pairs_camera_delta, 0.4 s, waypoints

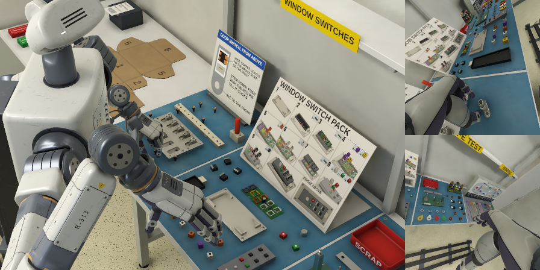R -37 168 1141, 0 78 63, 100 3 -4, 96, tips 15 -12 123, 21 106 124, 4 106 125, -13 107 122, -28 104 102. L -168 58 2077, 6 79 61, -93 -18 32, 18, tips 15 -24 124, 16 -70 125, 7 -44 74, -10 -40 66, -21 -39 60. Base. Camera 1392, 0 -78 -63

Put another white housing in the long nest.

R: position x=+0 y=+0 z=+0 | L: position x=-3 y=+19 z=+6 rotation rx=-0.5 ry=+0.2 rz=+0.6 grip=+1 thumb thumb_x=+0 thumb_y=+0 thumb_z=+0 index index_x=+0 index_y=+0 index_z=+0 middle middle_x=+0 middle_y=+0 middle_z=+0 ring ring_x=+0 ring_y=+0 ring_z=+0 little little_x=+1 little_y=+0 little_z=+0 | base forward=+0 left=+0 turn_left=+0.0
